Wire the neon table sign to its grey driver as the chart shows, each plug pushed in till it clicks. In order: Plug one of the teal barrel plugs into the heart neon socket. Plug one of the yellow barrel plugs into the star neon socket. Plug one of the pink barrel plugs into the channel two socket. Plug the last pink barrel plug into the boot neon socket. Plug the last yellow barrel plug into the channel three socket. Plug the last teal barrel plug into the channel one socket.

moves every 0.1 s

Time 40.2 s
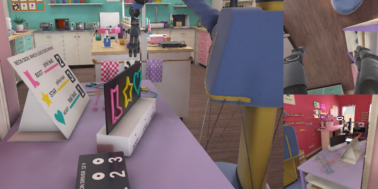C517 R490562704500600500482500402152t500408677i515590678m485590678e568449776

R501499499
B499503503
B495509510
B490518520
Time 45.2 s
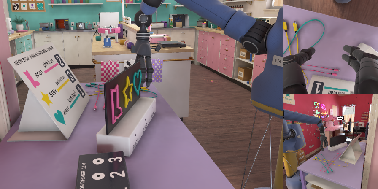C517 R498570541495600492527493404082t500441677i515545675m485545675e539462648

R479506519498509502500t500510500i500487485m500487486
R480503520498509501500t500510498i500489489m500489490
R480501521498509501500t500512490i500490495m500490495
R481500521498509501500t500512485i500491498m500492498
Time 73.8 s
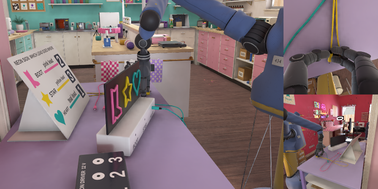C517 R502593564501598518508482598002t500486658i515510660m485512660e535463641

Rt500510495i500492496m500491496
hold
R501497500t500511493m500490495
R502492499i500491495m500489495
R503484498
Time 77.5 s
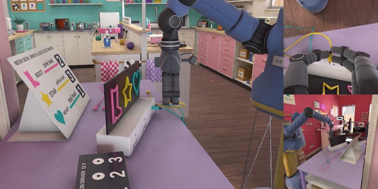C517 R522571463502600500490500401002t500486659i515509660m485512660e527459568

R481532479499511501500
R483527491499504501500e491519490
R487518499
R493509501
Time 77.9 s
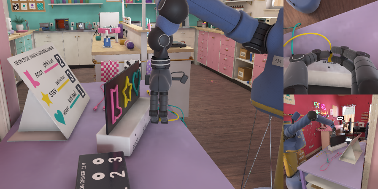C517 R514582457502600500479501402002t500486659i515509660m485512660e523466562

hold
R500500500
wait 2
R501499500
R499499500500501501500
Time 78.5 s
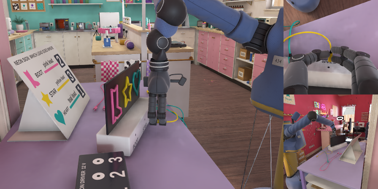C517 R513584457501600500480500402002t500486659i515509660m485512660e523467562

R498499501500502501500
R498498501
R497498501500501501500
R497498500
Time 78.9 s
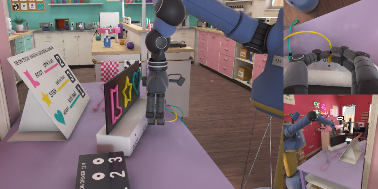C517 R512584458500600499478499403002t500486659i515509660m485512660e523467562

R497499500501501501500
R498499501
R498499501
R498498501
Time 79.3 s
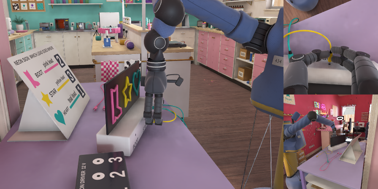C517 R510584458499600500477500403002t500486659i515509660m485512660e523467562

R498498501
R498499500
R498499500
hold
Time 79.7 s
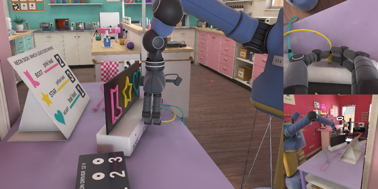C517 R509583458499600500477500403001t500486659i515509660m485512660e523467562

hold
hold
R498499501
R497499501
R495499502
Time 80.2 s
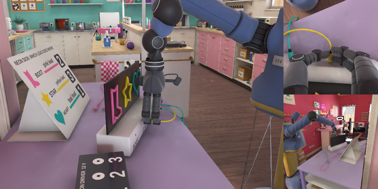C517 R509583458499600500477500403001t500486659i515509660m485512660e523467562

R495499502
R494499502
R493500502
R494500502
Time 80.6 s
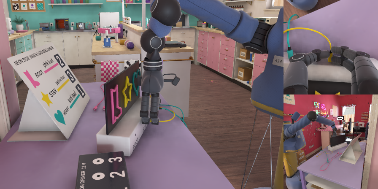C517 R507583459500600500477500403001t500486659i515509660m485512660e523468563

hold
hold
R498500501i500488492
R500500500t500510493i500494495m500491495
R501499500t500500498i500504498m500501498
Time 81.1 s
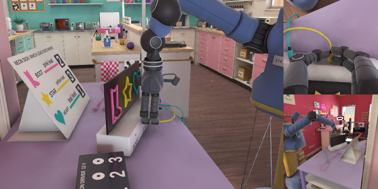C517 R507583459499600500477500403001t500486659i515509660m485512660e522468563

R502499500t500493501i500510500m500507500
R502499500t500492501i500511500m500508500
R503499499t500492501i500508501m500507501
R504494499t500497500i500503501m500503501
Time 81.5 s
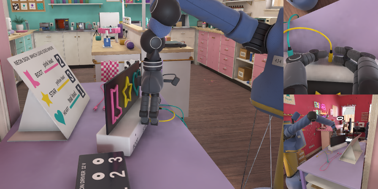C517 R508584459499600500477500403018t500479659i515519660m485520660e522468563

R504488499e503494500
R505477500t500501500m500499500e506488502
R505466501500499500500e509483504
R504453505500496501500e513475509
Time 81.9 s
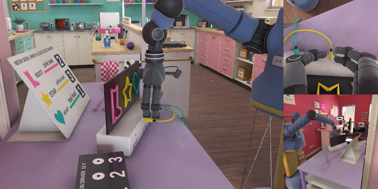C517 R509575459499600500477500403019t500479659i515520660m485520660e525463564

R502444509500491502500e517469512
R500440513500485503500e520464514
R496441515501479505500e523463515
R491445519502475506500e523466516
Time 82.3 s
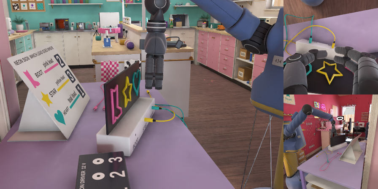C517 R508552464495600499497499400018t500479659i515520661m485520660e533447571

R486452522502474505500e523468517
R479460525503475505500e529464516
R473469527503476505500e526469514
R468477529504476505500e517481516
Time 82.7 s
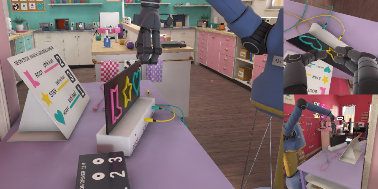C517 R500535474488599499533503406018t500479659i515520661m485520660e544433579

R462484532504475505500e504495520
R459494533504474504500
R458499534504474502500
R460506534505474501500
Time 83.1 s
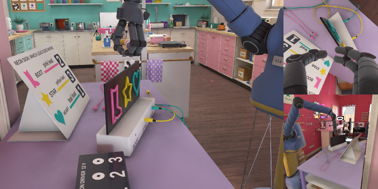C517 R482532488484599498565509425018t500479659i515520661m485520660e545432588

R464513533505475501500
R469522531505475502500e481522519
R473529530504475502500e476529523
R478537528504475501500e478529522
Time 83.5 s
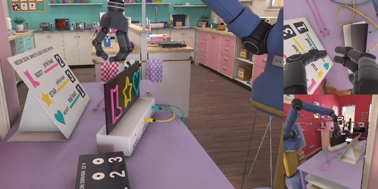C517 R468541501483599498588514454018t500479659i515520660m485520660e539439596

R484541526504475501500e477532522
R490545522504475501500e477534521
R491550522504475501500e476539522
R492554520504479501500e477539518
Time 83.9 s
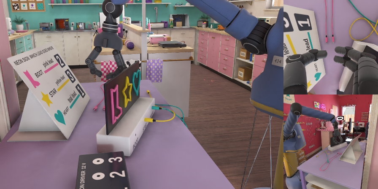C517 R462560511483599498598517489018t500479659i515520660m485520660e531452605

R493556518503484501500e475547519
R496550512502490500500e479542515
R498542508
R500527503500499501500
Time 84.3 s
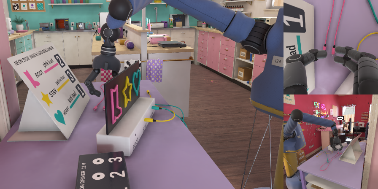C517 R459582517484599499598516506018t500479659i515520660m485520660e523467610

R502516501e492518505
R502506501e494514504
hold
R501498499
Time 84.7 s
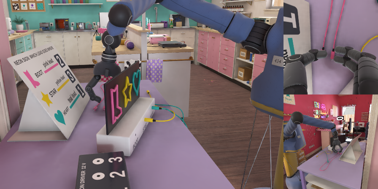C517 R458586518483598499598517506018t500479659i515520660m485520660e521471612

hold
hold
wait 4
R502499499
R502501498500501500500
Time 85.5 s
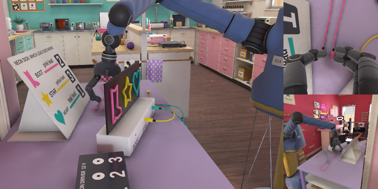C517 R459586518483598499598517506018t500479659i515520660m485520660e521471612

R502502498500502500500
R502503498500503500500
R503503498500503500500
R503504498500503500500
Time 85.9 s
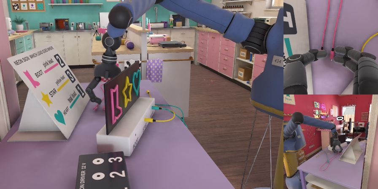C517 R459588517483599499598517502018t500479659i515520660m485520660e520472611

R502503498
R502503499
R501503499
R501502500
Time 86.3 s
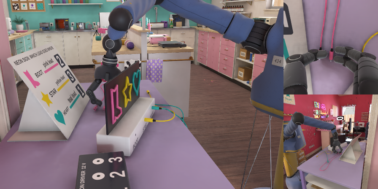C517 R459590516483599499599517501018t500479659i515520660m485520660e520474610

R501502500
R502501500
R502501500
R501501499
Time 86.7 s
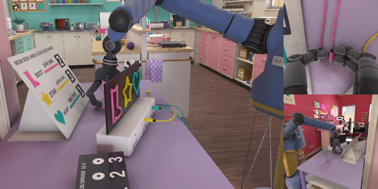C517 R459591516483599499599517501018t500479659i515520660m485520660e519474610

R501502499
R501502500
R501498500
hold
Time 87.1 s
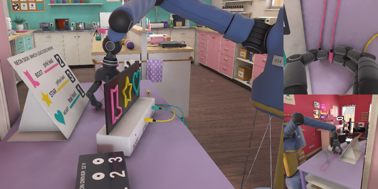C517 R459592516483599499599517501018t500479659i515520660m485519660e519475610

hold
hold
hold
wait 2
Rt500505500i500495500m500495500
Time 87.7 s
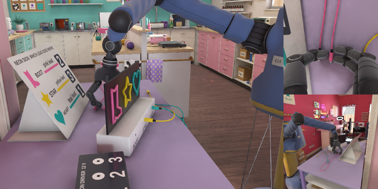C517 R459592516483599499599517501018t500479659i515520660m485519660e519475610

hold
Rt500504500i500495500m500495500
Rt500504500i500495500m500495500
Ri500495500m500495500
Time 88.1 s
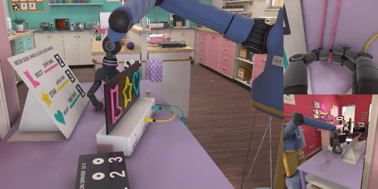C517 R459592516483599499599517501005t500485659i515513660m485513660e519475610

Rt500504500i500495500m500495500
R502499500t500499500i500494500m500500499
R501500500t500504496i500497497m500496497
Rt500509494i500493496m500492496
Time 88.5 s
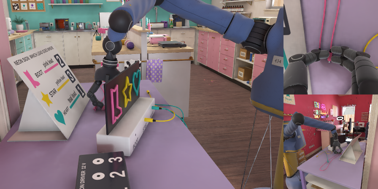C517 R459592517483599499599517501003t500485659i515510660m485512660e519475610

R501499499t500508496i500496497m500494498
Ri500495497m500493497
Rt500508496
R501500500i500494497m500492497
Rt500509495m500492496
hold
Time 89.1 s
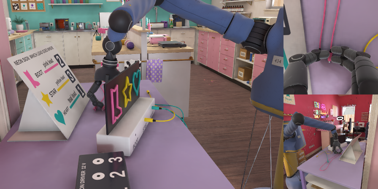C517 R459592516483599499599517501003t500485659i515510660m485512660e519475610

Rt500510495i500493496m500491496
hold
Rt500511494
Ri500492495m500490495
hold
Rt500512493i500491495m500489495
R501496500
R501490500t500513492i500491494m500488494
